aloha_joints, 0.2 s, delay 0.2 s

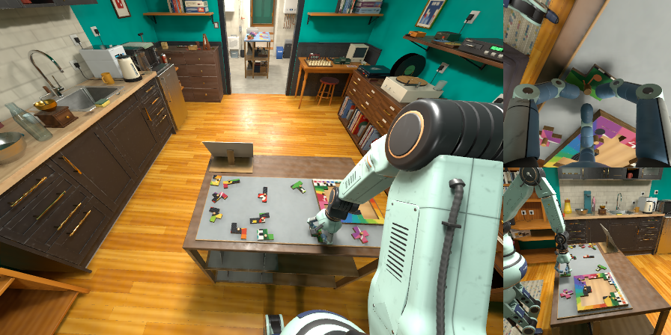R joints 12 35 127 5 14 -21, 366 -80 844, 0 0 -100, 100 8 0, 25, tips 0 -20 132, 18 11 133, -18 10 133. Torso joints 309. Base. Camera 51 212 1563, 70 2 -72, 3 -100 0
[0.206, 0.602, 2.210, 0.083, 0.243, -0.368, 0.18, 0.000, -0.020, 0.132, 0.018, 0.011, 0.133, -0.018, 0.010, 0.133, 0.309, 0.000, 0.000, 0.000]

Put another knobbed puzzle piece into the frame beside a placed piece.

[0.206, 0.654, 2.195, 0.106, 0.207, -0.390, 0.11, 0.000, -0.015, 0.132, 0.014, 0.008, 0.133, -0.013, 0.008, 0.133, 0.309, 0.000, 0.000, 0.000]
